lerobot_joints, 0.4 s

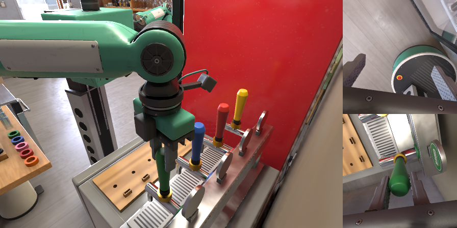R joints 115 54 -113 83 -76 90 137, 641 -423 1153, 0 -1 -100, 93 -37 0, 31. L joints 40 100 -92 130 -123 46 -109, 245 481 832, 1 -1 -100, 48 -88 1, 110. Torso joints 702. Base. Camera 780 -648 1431, -39 74 -55, 88 47 -1
{"right_j1.pos": 115.4, "right_j2.pos": 54.5, "right_j3.pos": -113.4, "right_j4.pos": 83.2, "right_j5.pos": -75.6, "right_j6.pos": 89.8, "right_j7.pos": 137.5, "right_grip.pos": 28, "left_j1.pos": 39.6, "left_j2.pos": 100.4, "left_j3.pos": -91.5, "left_j4.pos": 129.9, "left_j5.pos": -122.5, "left_j6.pos": 46.2, "left_j7.pos": -108.6, "left_grip.pos": 100, "t1.pos": 701.9, "forward.pos": 0.0, "left.pos": 0.0, "turn_left.pos": 0.0}

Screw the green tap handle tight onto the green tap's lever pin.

{"right_j1.pos": 115.2, "right_j2.pos": 54.6, "right_j3.pos": -113.4, "right_j4.pos": 83.5, "right_j5.pos": -75.8, "right_j6.pos": 89.6, "right_j7.pos": 136.3, "right_grip.pos": 39, "left_j1.pos": 39.5, "left_j2.pos": 100.4, "left_j3.pos": -91.6, "left_j4.pos": 130.0, "left_j5.pos": -122.5, "left_j6.pos": 46.2, "left_j7.pos": -108.6, "left_grip.pos": 100, "t1.pos": 701.9, "forward.pos": -0.1, "left.pos": 0.0, "turn_left.pos": 0.0}
